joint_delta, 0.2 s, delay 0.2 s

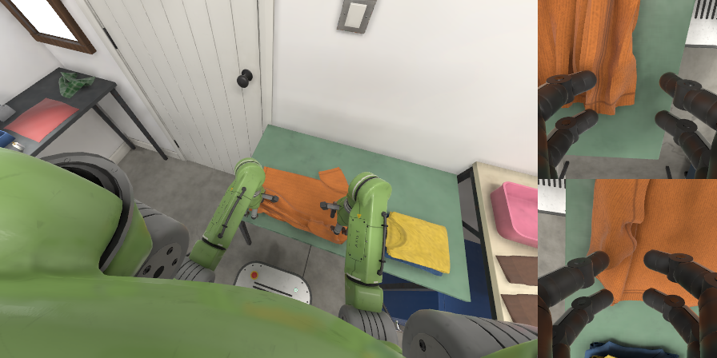R joints -10 -34 56 92 119 149 119, 370 -149 874, 0 0 -100, 99 17 0, 26, tips 19 -21 147, 18 21 146, -18 21 147, -18 -21 147. L joints -8 -43 59 86 46 -128 54, 353 162 826, 0 0 -100, -100 -1 0, 50, tips 18 33 147, 18 -33 147, -18 -33 146, -18 33 147. Torso joints 735. Base. Camera 94 20 1564, 47 15 -87, 30 -95 0

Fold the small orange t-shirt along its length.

R502502553447493509370499t500500500i500500500m500500500r500500500 L501492517501511482511499t500500500i500500500m500500500r500500500 B500500500
